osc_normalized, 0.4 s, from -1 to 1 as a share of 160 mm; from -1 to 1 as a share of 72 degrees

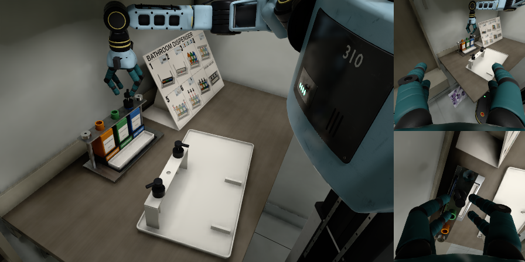R 486 -440 1065, 0 -1 -100, -99 17 0, 31, tips 19 -24 131, 19 24 131, -19 24 131, -19 -24 131. L 326 283 1238, 37 -85 -37, -93 -37 -8, 112, tips 19 66 131, 19 -66 131, -19 -66 131, -19 66 131. Base. Camera 337 321 1506, -9 -77 -63, -100 7 5

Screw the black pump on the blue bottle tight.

[-0.004, 0.001, -0.233, 0.000, 0.000, 0.005, 0.58, 0.003, 0.026, -0.003, 0.000, -0.026, 0.000, 0.000, -0.033, 0.000, 0.000, 0.031, -0.002, 0.000, 0.000, 0.000, 0.000, 0.000, 0.000, -1.00, 0.000, 0.000, 0.000, 0.000, 0.000, 0.000, 0.000, 0.000, 0.000, 0.000, 0.000, 0.000, 0.000, 0.000, 0.000]
